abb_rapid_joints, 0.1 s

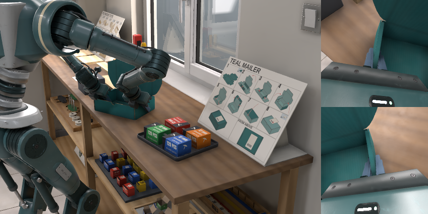R joints 57 49 -100 106 9 -54 89, 486 -202 23, 66 3 -75, 6 -100 1, 9. L joints 74 8 -123 94 25 -72 120, 470 12 22, 66 4 -75, 6 -100 1, 9. Torso joints 398. Base. Camera -821 -1225 669, 76 55 -36, 58 -81 -1
T_ROB_R: MoveAbsJ [56.6,48.6,-100.3,106.1,8.5,-54.5,89.4], vmax, fine, tool0;
T_ROB_R: g_MoveTo 9.2;
T_ROB_L: MoveAbsJ [73.5,7.8,-122.8,93.5,25.1,-72.5,119.8], vmax, fine, tool0;
T_ROB_L: g_MoveTo 8.9;
Set_torso [397.6];
Set_base [0.0,0.0,0.0];

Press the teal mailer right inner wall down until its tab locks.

T_ROB_R: MoveAbsJ [56.4,48.4,-100.3,105.8,7.9,-54.7,89.5], vmax, fine, tool0;
T_ROB_R: g_MoveTo 24.2;
T_ROB_L: MoveAbsJ [73.5,7.8,-122.8,93.4,25.1,-72.4,119.8], vmax, fine, tool0;
T_ROB_L: g_MoveTo 23.9;
